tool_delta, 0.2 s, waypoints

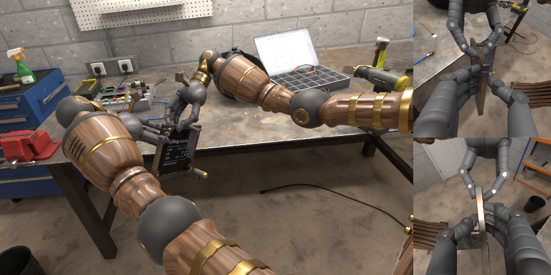R -131 391 634, -50 56 -66, -80 -2 60, 8, tips 0 -14 144, 23 11 146, 0 11 146, -23 7 146. L -173 393 580, 59 66 46, 66 -6 -75, 11, tips 0 17 145, 23 -10 147, 0 -12 147, -23 -11 147. Camera 596, -6 57 82, 99 10 0

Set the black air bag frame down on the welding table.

R502500500500500500492t500514494i500493497m500492497r500493497 L499501498500501500506t500502500i500496500m500496500r500496500
